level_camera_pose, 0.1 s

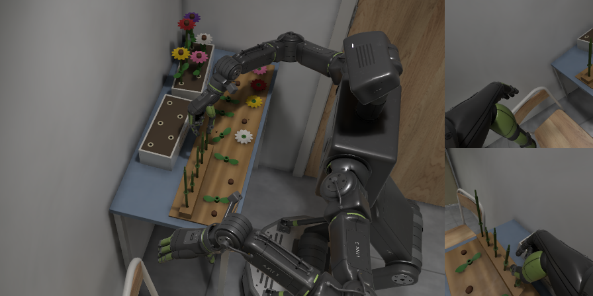R 6 1319 1066, 12 91 -40, -96 1 -26, 10, tips 15 29 125, 15 64 125, 6 44 74, -10 40 66, -22 39 60. L -21 1183 568, 0 100 0, 97 0 -25, 96, tips 15 12 123, 21 -106 124, 4 -106 125, -13 -107 122, -28 -104 102. Base. Camera 2254, 4 80 60, 100 -5 0
R501830517512591460404501474010t500500500i500500500m500500500r500500500l500500500 L495796392500600500597500475096t500500500i500500500m500500500r500500500l500500500 B500500500

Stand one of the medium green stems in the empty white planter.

R501830516512591460404500473010i500501500
